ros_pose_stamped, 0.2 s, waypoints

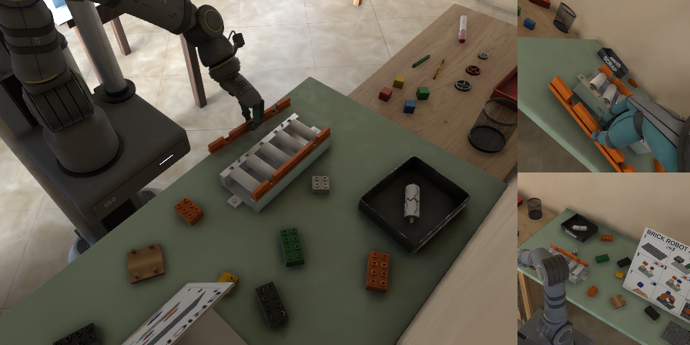R 307 271 38, -1 0 -100, 100 -6 -1, 3, tips 13 31 105, 17 47 105, 3 47 106. Base. Camera 757 -143 658, -44 41 -80, 73 68 -5
pose: {position: {x: 0.3073, y: 0.2705, z: 0.0383}, orientation: {x: -0.727, y: -0.686, z: 0.003, w: 0.002}}
gripper: {position: 0.0033}
thumb: {thumb_x: 0.0129, thumb_y: 0.0311, thumb_z: 0.1046}
index: {index_x: 0.0171, index_y: 0.0475, index_z: 0.1052}
middle: {middle_x: 0.0027, middle_y: 0.0466, middle_z: 0.1060}
base: {forward: 0.0000, left: 0.0000, turn_left: 0.000}

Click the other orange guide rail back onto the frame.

pose: {position: {x: 0.3067, y: 0.2703, z: 0.0539}, orientation: {x: -0.724, y: -0.690, z: 0.002, w: -0.002}}
gripper: {position: 0.0000}
thumb: {thumb_x: 0.0139, thumb_y: 0.0427, thumb_z: 0.1007}
index: {index_x: 0.0168, index_y: 0.0403, index_z: 0.1026}
middle: {middle_x: 0.0032, middle_y: 0.0419, middle_z: 0.1040}
base: {forward: 0.0006, left: -0.0003, turn_left: 0.000}
